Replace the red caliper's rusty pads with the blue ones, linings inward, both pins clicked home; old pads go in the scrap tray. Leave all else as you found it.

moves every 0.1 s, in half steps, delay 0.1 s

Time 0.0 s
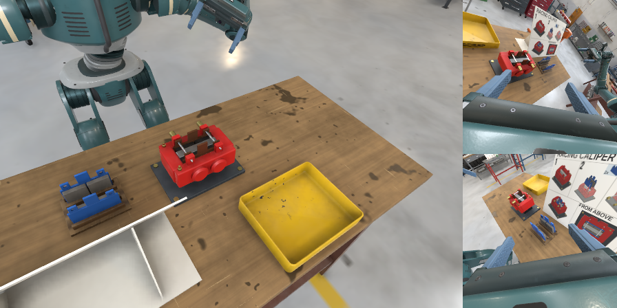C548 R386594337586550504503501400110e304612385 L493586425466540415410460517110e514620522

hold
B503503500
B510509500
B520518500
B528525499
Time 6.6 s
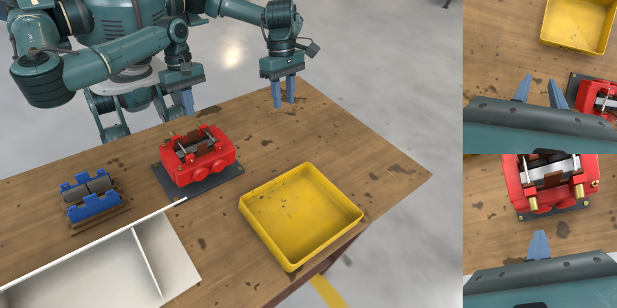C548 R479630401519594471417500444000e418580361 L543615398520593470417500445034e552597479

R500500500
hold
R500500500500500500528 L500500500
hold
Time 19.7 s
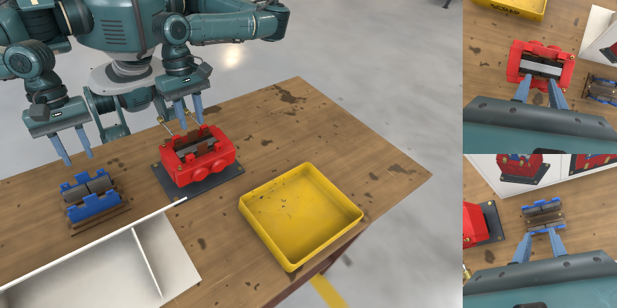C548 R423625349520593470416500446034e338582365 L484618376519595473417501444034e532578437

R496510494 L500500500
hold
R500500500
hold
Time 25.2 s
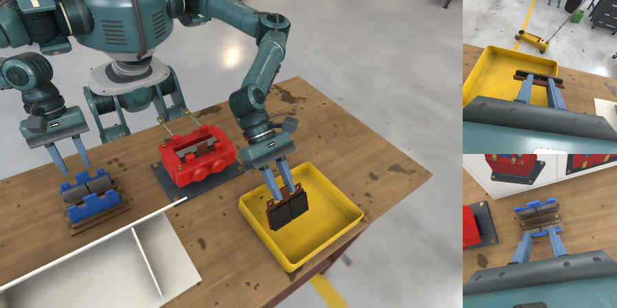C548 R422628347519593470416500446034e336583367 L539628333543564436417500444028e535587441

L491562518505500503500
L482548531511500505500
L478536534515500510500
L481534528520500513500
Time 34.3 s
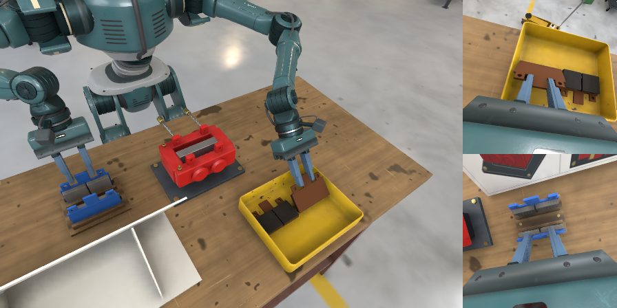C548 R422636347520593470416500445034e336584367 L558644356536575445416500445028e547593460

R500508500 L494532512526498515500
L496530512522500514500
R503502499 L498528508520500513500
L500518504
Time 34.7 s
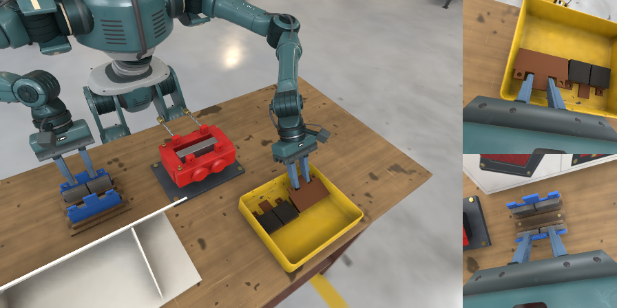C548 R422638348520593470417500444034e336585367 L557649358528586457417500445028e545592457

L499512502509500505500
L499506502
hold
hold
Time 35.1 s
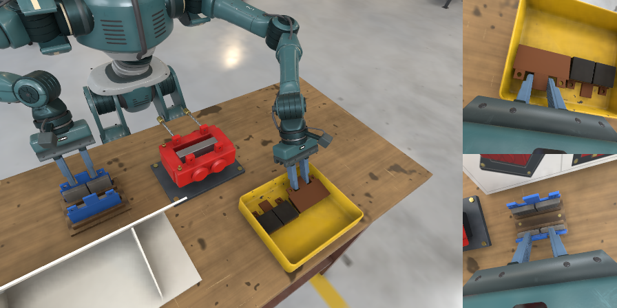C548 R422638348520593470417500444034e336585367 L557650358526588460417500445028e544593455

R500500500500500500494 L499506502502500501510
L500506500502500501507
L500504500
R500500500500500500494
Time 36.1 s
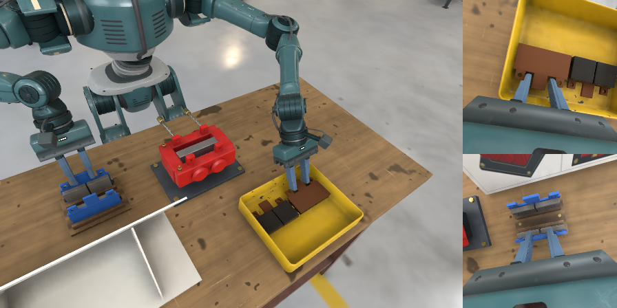C548 R422638347520593470417500444028e336585367 L557651358526588461417500445035e544593454

R500416500 L501416503
R504396500 L500404509
R521388499500500500500e530464481 L502398526502500501500e513446522
R538392501501500503500e549458469 L505404547504500502525
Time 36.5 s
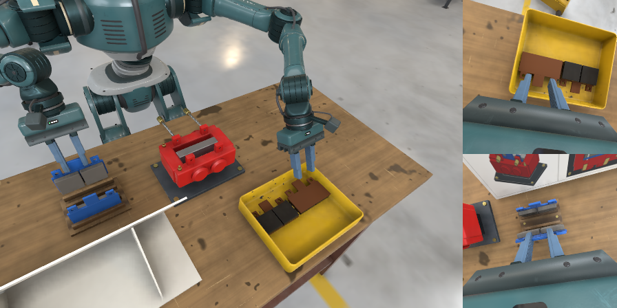C548 R422623348520593471417500444028e337581366 L557636359526588461417500445035e545586456

R557414502 L509422574507500504500
R570442504501500503500 L512442591508500506500
R563466503503500504500 L514458601508500506500
R554480505 L514466601508500506500
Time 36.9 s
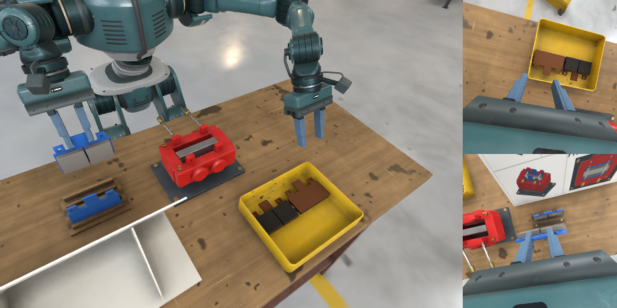C548 R432606348518594471417499444028e350574359 L558619372524590464417500445054e550578467

R564486510501500503500 L511474584509500505500
R583486518502500505500 L505482561507500504500
R599488530504500506500 L503490533
R603490541504500506500
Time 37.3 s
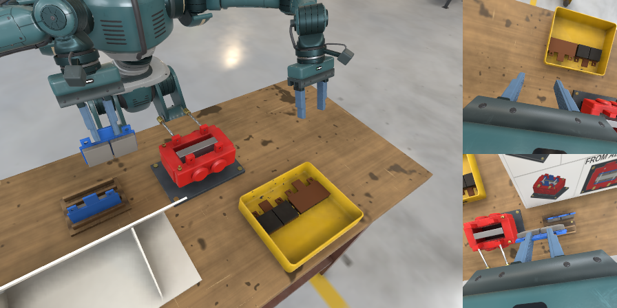C548 R446602350515595473417497444028e367570354 L560613390521592468416500445060e554576481

R601496554504500506500e615472503 L501500503
R599500562504500506500e615476512
R594502566504500506500
R593504565504500506500
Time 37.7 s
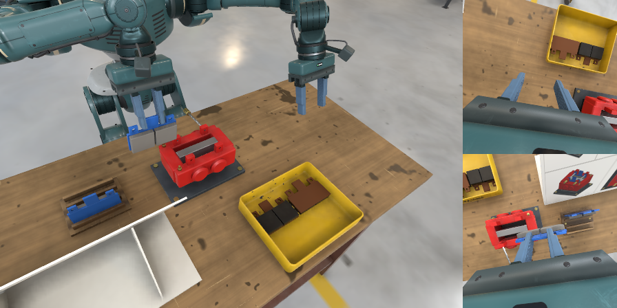C548 R467602360509597476417494444028e391565355 L560612391521593469417500445060e554576482

R579514556503500504500
R563524543501500503500
R538538526
R515544510502500501500
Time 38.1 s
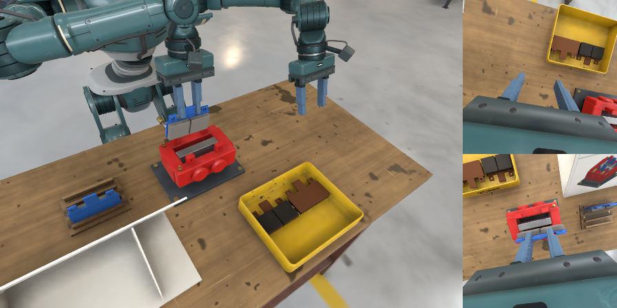C548 R484605372506597478417492444028e411565360 L561612391521593469417500445060e554576482

R501532503
R498512499
hold
hold
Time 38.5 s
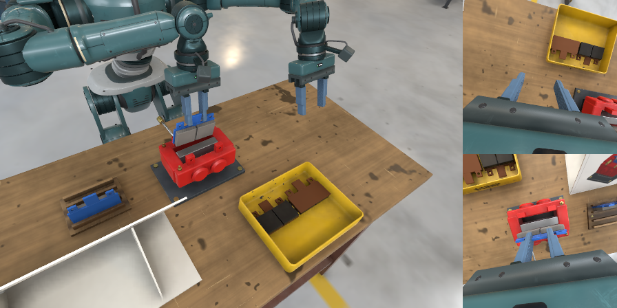C548 R486612373505598479417493444028e413568360 L560612391521593469417500445060e554576482

hold
R499498502
R498502504
R497506505
R495508504498500499500
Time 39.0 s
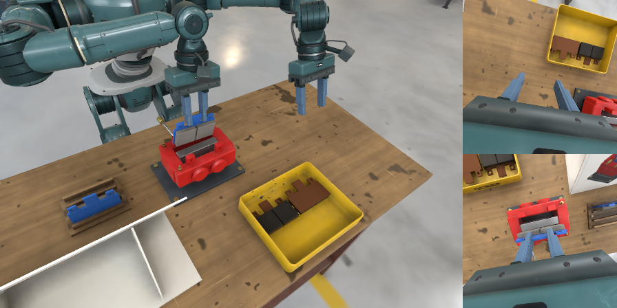C548 R486612374505598479417492444028e413568360 L560612391521593469417500445060e554576482

R495508504
R497508505
R498506504
R499506502
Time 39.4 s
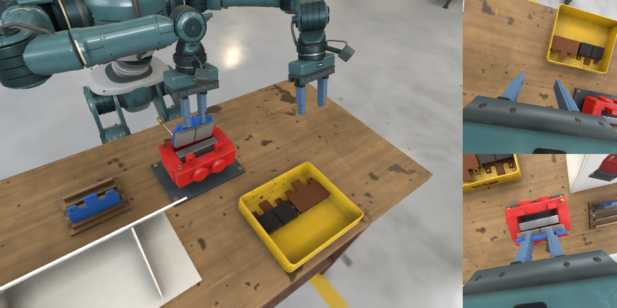C548 R485614375506597478417492444028e413569360 L560612391521593469417500445060e554576482

R501504498
R503502495
R504502497498498499500
R502504501497498496500
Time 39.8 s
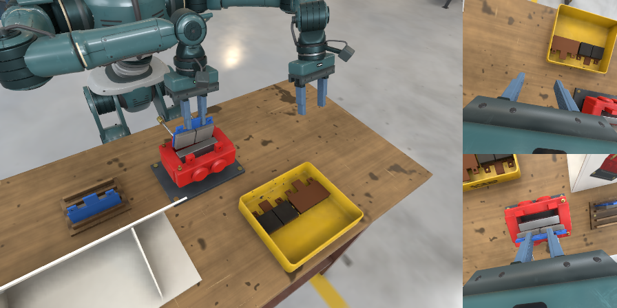C548 R485615374506597478417492444028e413570360 L560612391521593469417500445060e554576482

R500504504494500495500
R502502505493500496500
R504502506493500496500
R502504505494500495500
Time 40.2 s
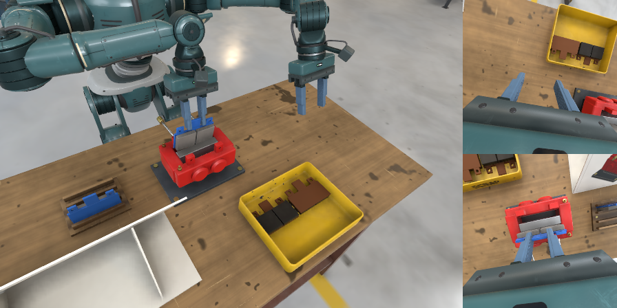C548 R486616375508597475418493444028e412570360 L560612391521593469417500445060e554576482

R500508504494500495500
hold
R501502503499500497500
hold
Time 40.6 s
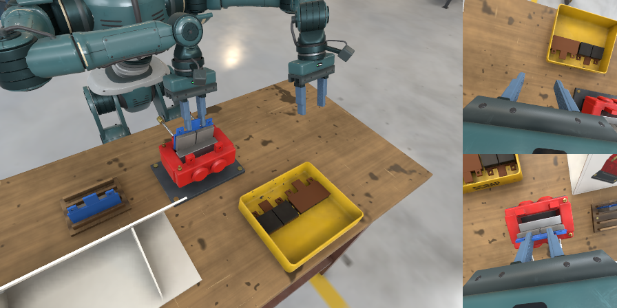C548 R485618376510595471418492444028e412570360 L560612391521593469417500445060e554576482

hold
R501508503498500495500
R496516503496500491500
R494526504496500487500
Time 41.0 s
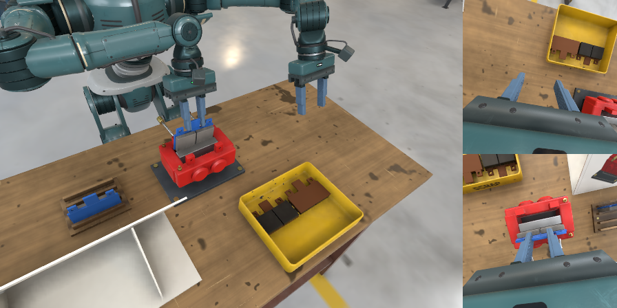C548 R485618376511595471417492444028e412570359 L560612391521593469417500445060e554576482

R495528502497498487500
R496528500500498491500
R498526499503500495500
R498520499
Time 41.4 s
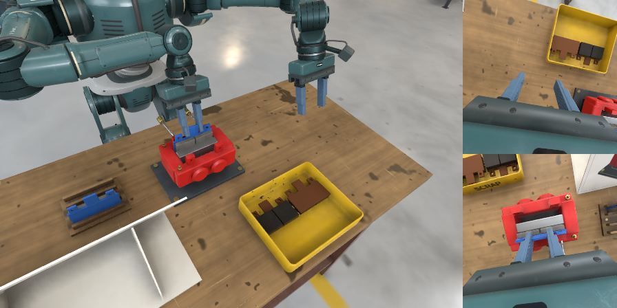C548 R484624376519593469417498444028e408574357 L560612391521593469417500445060e554576482

R498514499
R500506500
R500502500500500500510
R500502500500500500507
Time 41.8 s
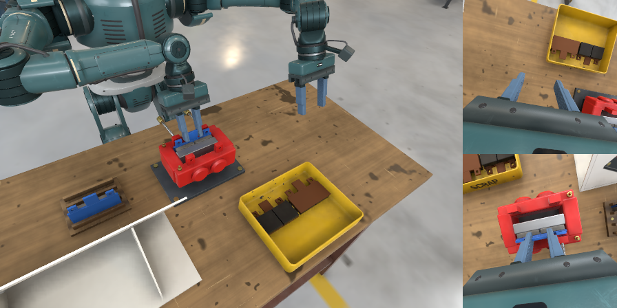C548 R484628376520593470417500444028e407576357 L560612391521593469417500445060e554576482

hold
hold
hold
hold
R500472500
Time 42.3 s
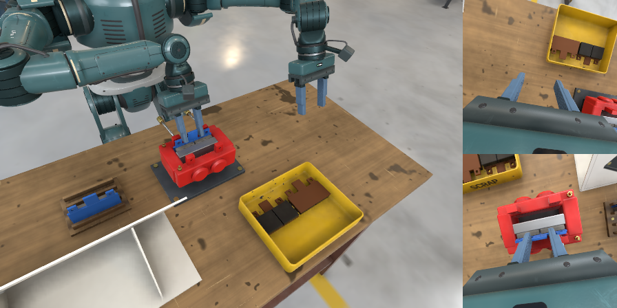C548 R484628376520593470417500444035e407576357 L560612391521593469417500445060e554576482

R498446499
R484434487
R465444471
R439466449
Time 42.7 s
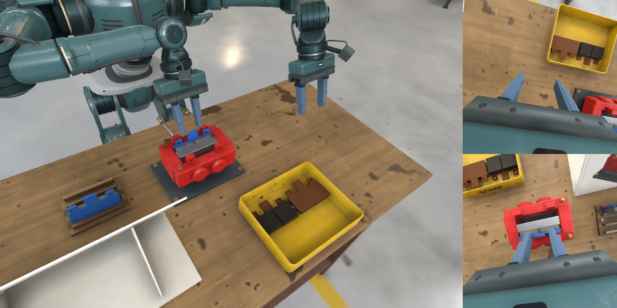C548 R482618374520593470417500444035e405572357 L561612391521593469417500445060e554576482

R420486432
R408498424500502500500e388504486
R410500425498502499500e386506494
R409500422e385508502
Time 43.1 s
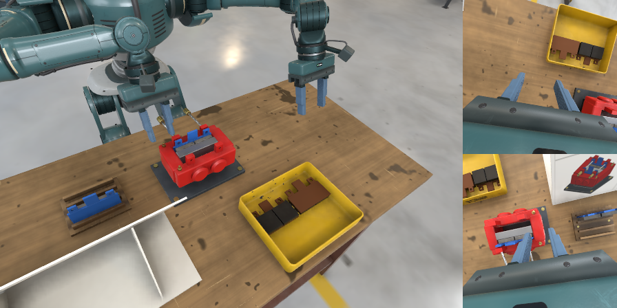C548 R465615360520593470417500445035e387571353 L560612391521593469416500445060e554576482

R409502422
R408508421
R410518425500502500500
R417538433
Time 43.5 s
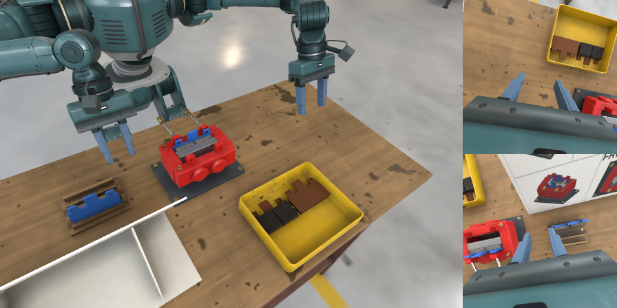C548 R447616344521593469417500445035e364574355 L560612391521593469417500445060e554576482

R427554440
R446560457
R464550470
R485528486
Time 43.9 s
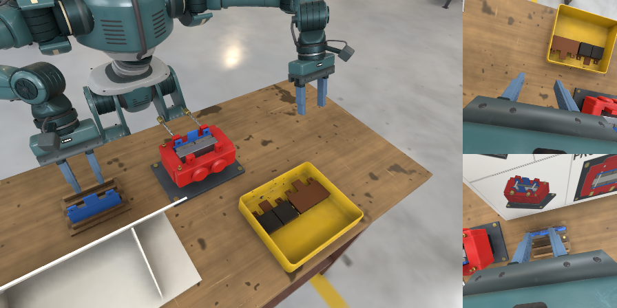C548 R433626333521593469416501445035e349580359 L560612391521593469417500445060e554576482

R496510495
R500502500
hold
hold
R500520500
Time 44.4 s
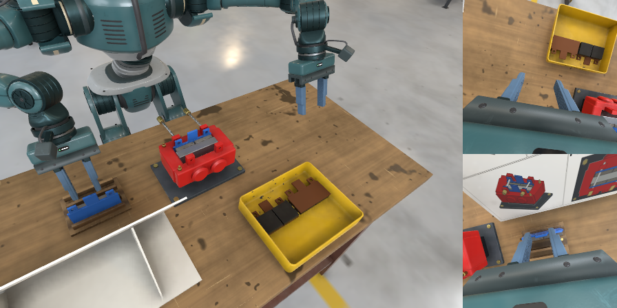C548 R432629332521593469416500445035e347581360 L560612391521593469417500445060e554576482

R499540502500498500500
R499548502
R499542502
R499526502
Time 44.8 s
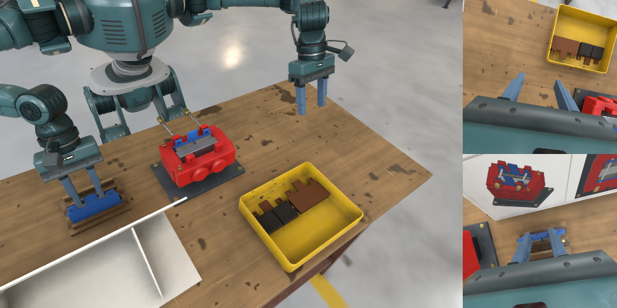C548 R432636332521593469417500445035e347584360 L560612391521593469417500445060e554576482

hold
hold
R500500500500500500465
hold
hold
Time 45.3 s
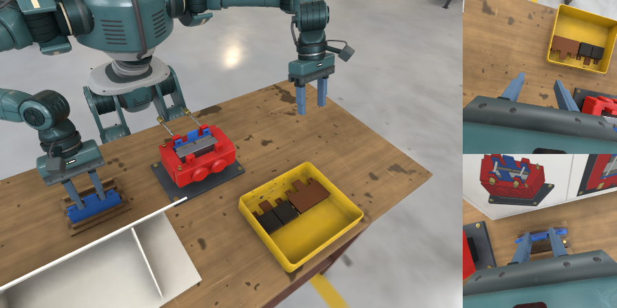C548 R432638333521593469417500445033e346585360 L560612391521593469417500445060e554576482

hold
hold
hold
R500476500e498486499
R500450500e499478502
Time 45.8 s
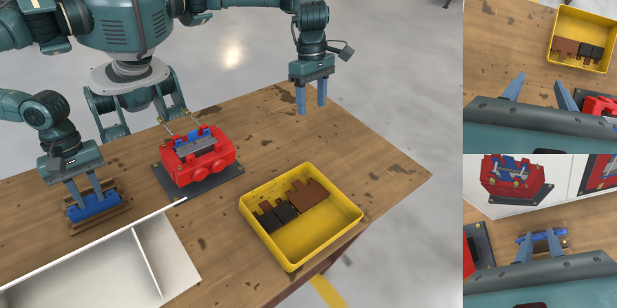C548 R432638333521593469417500445028e346585360 L560612391521593469417500445060e554576482

R503416499e500470500
R504398502
R514388507498500499500
R528394516496500500500
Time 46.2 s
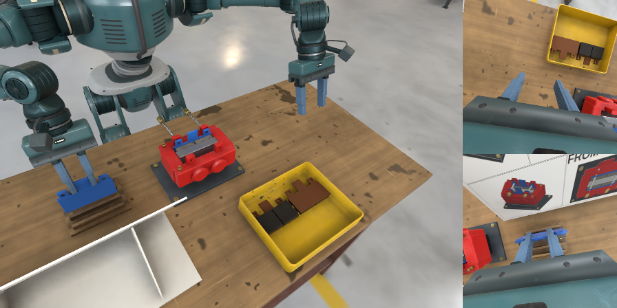C548 R432621333521593469417500445028e347579360 L560612391521593469417500445060e554576482

R549412527494500499500
R559434534494500499500
R553460532
R544478524496498498500e540476491
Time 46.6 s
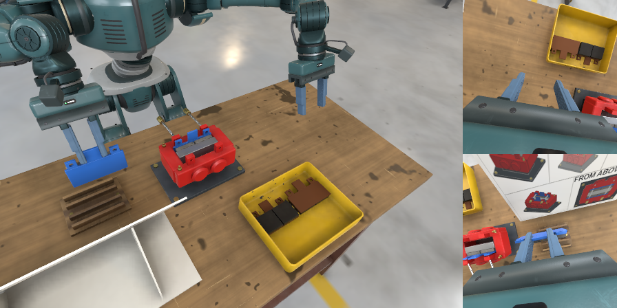C548 R442605339521592466417498445028e356573357 L561613391521593469417500445060e554576482

R550486530495498497500e547482491
R565486540492500498500e564480488
R584488552492500498500e587478488
R592492558492500498500e602476494
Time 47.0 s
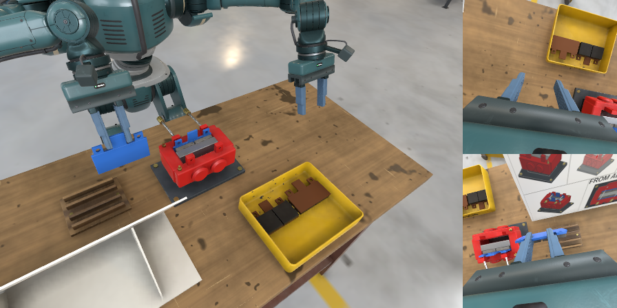C548 R453602346522590462417497444028e367569355 L560612391521593469417500445060e554576482

R596496562492498498500e608482499
R596498562492498498500e609484506
R595500564492500498500e609482515
R593502563492500498500e607484523
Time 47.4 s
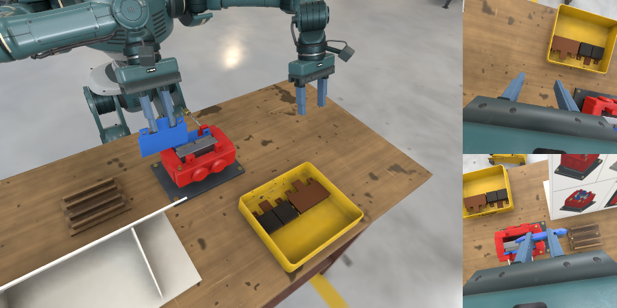C548 R473602358523587457417494444028e388565354 L560612391521593469417500445060e554576482

R579512552494498499500e589496523
R561526540495498497500e568502521
R535540524
R513542509498500499500
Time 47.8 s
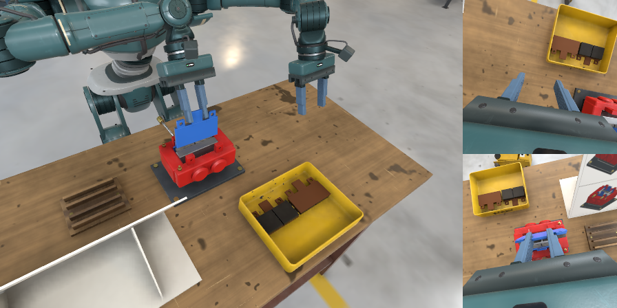C548 R489606368524585453417493444028e408563359 L561613391521593469417500445060e554576482

R500530500
hold
R499500502
hold
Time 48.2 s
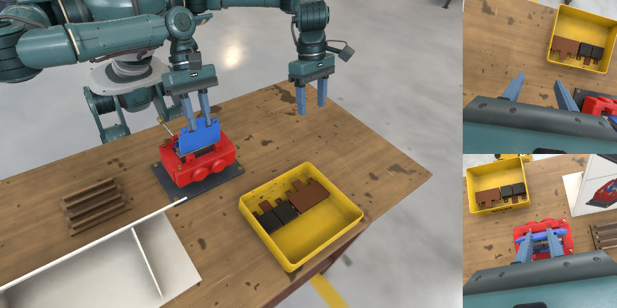C548 R489611369524585453417493444028e410566359 L560612391521593469417500445060e554576482

R500500500
hold
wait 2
R500500500
R501504498
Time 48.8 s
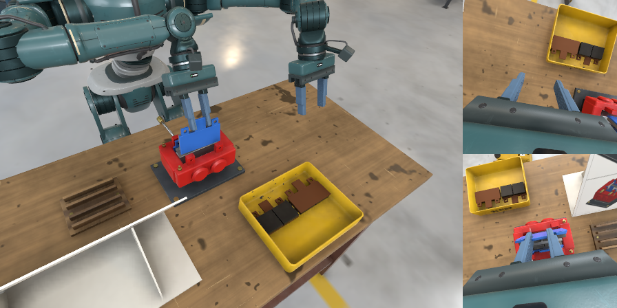C548 R489611369524585453417493444028e410566359 L560612391521593469417500445060e554576482

R501506494502502501500
R501508494
R503508495
R502508496
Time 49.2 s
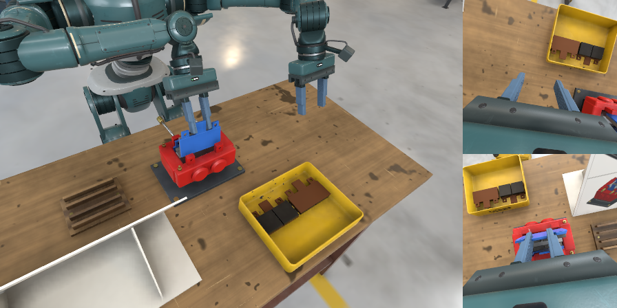C548 R490613368523586454417493445028e410567359 L560612391521593469417500445060e554576482

R502506496
R501506498
R500506500
R497504505
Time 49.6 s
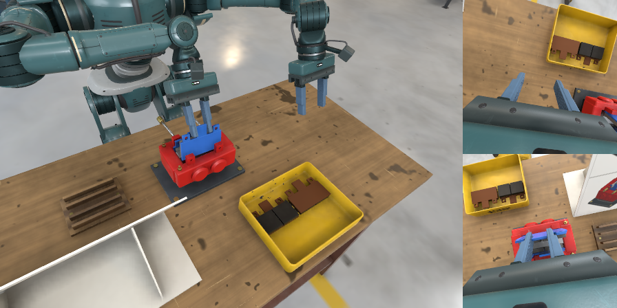C548 R490615367523586454417493445028e410568359 L560612391521593469417500445060e554576482

R496502507
R498502504504500502500
R503504499505500503500
R506504501506500505500
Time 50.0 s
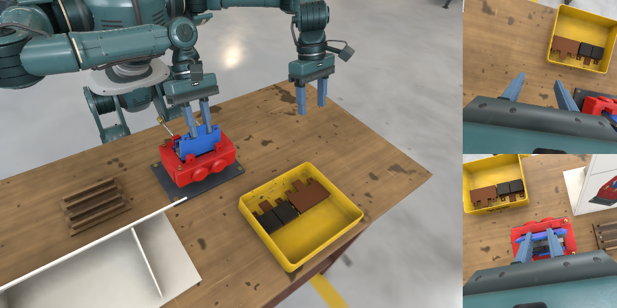C548 R490616367523586455417493445028e410569359 L560612391521593469417500445060e554576482

R508502502506500505500
R506504501505500503500
R504508497505500503500
R503506499505500503500
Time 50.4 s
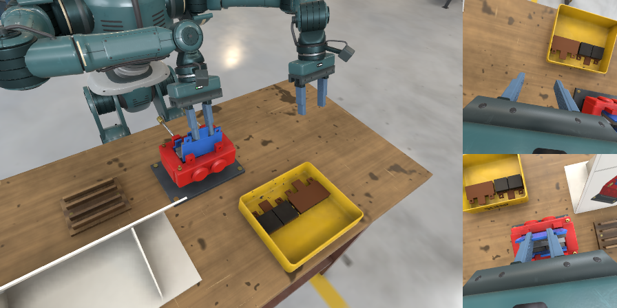C548 R491618367520589459417493445028e412569359 L560612391521593469417500445060e554576482

R503502499
hold
hold
R501506498504500500500
R501516494509500500500
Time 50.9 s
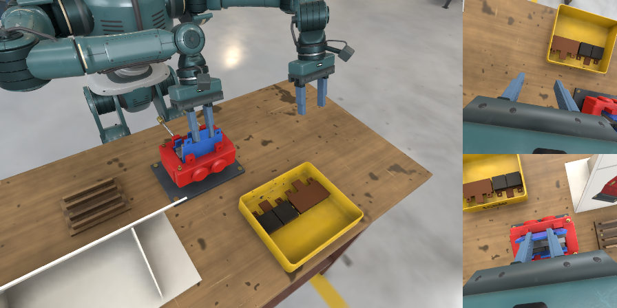C548 R491618367518590460417492445028e412570360 L560612391521593469417500445060e554576482

R499526493513500497500
R496528494511500497500
R496528495509500496500
R496526498
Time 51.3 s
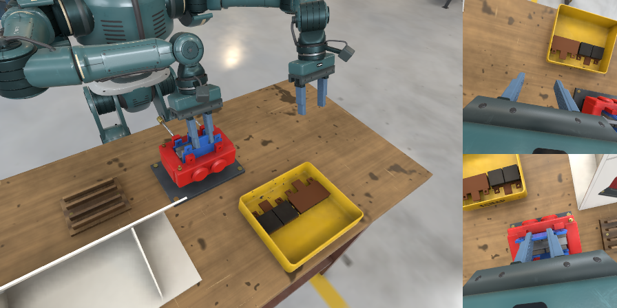C548 R491623366519593467417497444028e410574358 L560612391521593469417500445060e554576482

R498520499501500498500
R500514500
R500506500
R500504500500500500510
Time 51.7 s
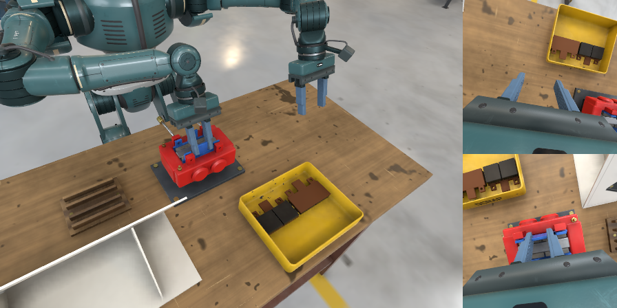C548 R491628365520593469417500444028e409577357 L560612391521593469417500445060e554576482

R500504500500500500507
hold
hold
hold
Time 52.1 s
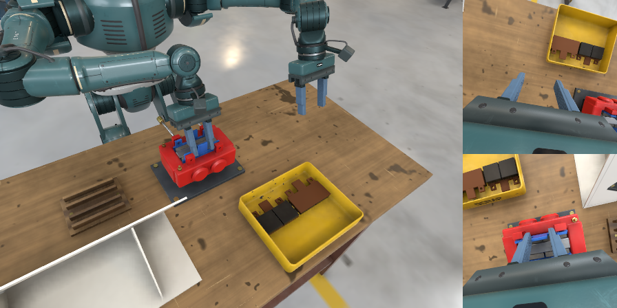C548 R491628365521593469417500444035e409577357 L560612391521593469417500445060e554576482

hold
R500478500
R500454500
R497436505
R494440517500500500493
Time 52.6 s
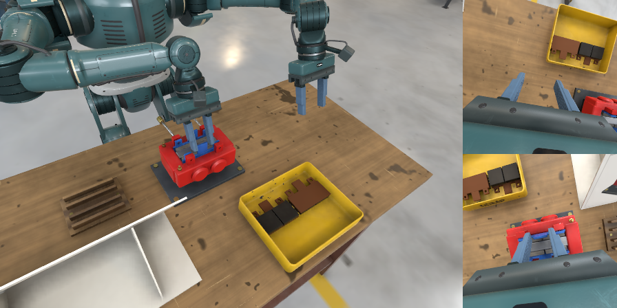C548 R491622365521593469417500445035e409575357 L560612391521593469417500445060e554576482

R488454541498500499500
R483476565
R477490585496500498500
R472496594496500498500
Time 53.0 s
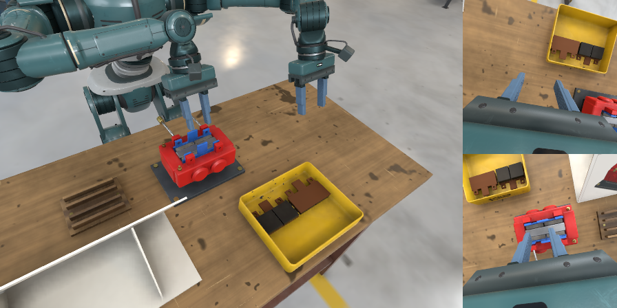C548 R488614375521592468417500444035e409570358 L560612391521593469417500445060e554576482

R471500597496500498500
R471506597496500498500
R470524586e532494516
R472540573498500499500
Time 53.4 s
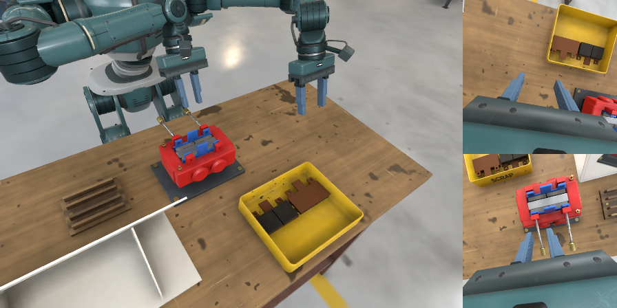C548 R481615395523591465417500444028e415568361 L560612391521593469417500445060e554576482

R477546549
R484540532
R491526513
hold
